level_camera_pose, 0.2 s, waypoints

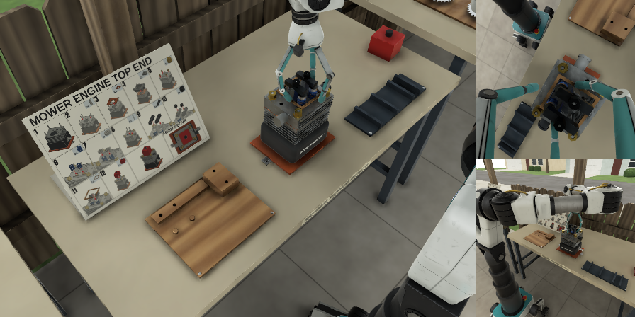R 179 810 854, 13 98 -15, -67 20 72, 81, tips 0 -43 199, 43 24 200, -43 23 200. Base. Camera 1024, 0 79 62, 100 0 0
R545702464513598485433520572081t500500500i500500500m500500500 B500500500

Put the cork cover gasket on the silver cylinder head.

R545705463514598485433520572066i452493489m549495489 B500499500
